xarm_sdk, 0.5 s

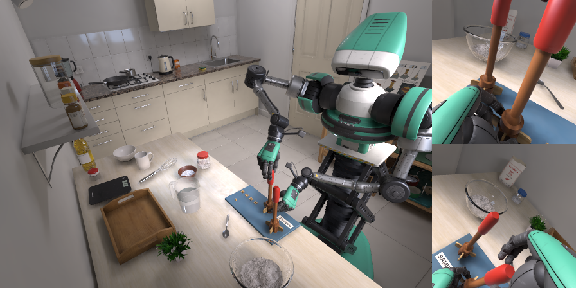R 441 -114 228, -2 2 -100, 96 27 -2, 39, tips 14 20 124, 23 73 125, 6 73 125, -10 40 66, -22 39 60. L 437 -114 37, 51 -56 -65, -74 -67 -1, 20, tips 16 -23 124, 17 -72 125, 6 -45 63, -10 -43 56, -22 -41 51. Base. Camera 1086 430 855, -49 -72 -49, -79 60 -8
right.set_servo_cartesian([441.4, -114.1, 227.9, -179.1, -1.5, 105.4])
right.set_gripper_position(342)
right.move_thumb(14.5, 19.9, 124.2)
right.move_index(23.3, 73.5, 125.2)
right.move_middle(6.3, 73.4, 125.1)
right.move_ring(-10.2, 40.4, 66.2)
right.move_little(-21.6, 38.7, 59.6)
left.set_servo_cartesian([436.7, -113.7, 37.0, -179.1, -49.7, -48.8])
left.set_gripper_position(179)
left.move_thumb(16.1, -23.2, 124.0)
left.move_index(16.7, -72.1, 125.1)
left.move_middle(6.3, -44.6, 63.0)
left.move_ring(-10.0, -43.1, 55.7)
left.move_little(-21.8, -41.5, 50.6)
base.move(0.0, 0.0, 0.0)

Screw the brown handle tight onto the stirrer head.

right.set_servo_cartesian([443.8, -115.9, 228.4, -180.8, -1.7, 149.6])
right.move_thumb(14.4, 20.0, 124.2)
right.move_middle(6.3, 73.5, 125.1)
right.move_little(-21.3, 38.6, 59.6)
left.set_servo_cartesian([436.6, -113.6, 35.2, -179.1, -49.5, -48.8])
left.set_gripper_position(43)
left.move_thumb(19.1, -63.4, 107.8)
left.move_index(21.5, -30.1, 105.1)
left.move_middle(6.3, -44.6, 62.9)
left.move_ring(-10.1, -43.4, 55.6)
left.move_little(-21.4, -41.5, 50.6)
base.move(-0.1, 0.0, 0.0)
